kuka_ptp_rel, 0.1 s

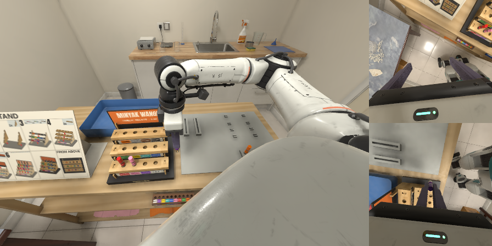R joints 89 50 -82 123 -87 97 16, 370 -189 186, -1 -1 -100, -84 54 0, 15. L joints 115 67 -87 110 -71 110 -133, 380 330 324, 0 0 -100, 0 -100 0, 128. Torso joints 389. Base. Head -37 45. Camera 135 -49 561, 56 -43 -71, -60 -80 0

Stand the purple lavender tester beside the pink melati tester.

R: PTP_REL {A1 0.07, A2 -4.45, A3 -0.19, A4 -3.52, A5 -0.44, A6 0.08, A7 0.92}
R: GRIP(0.0)
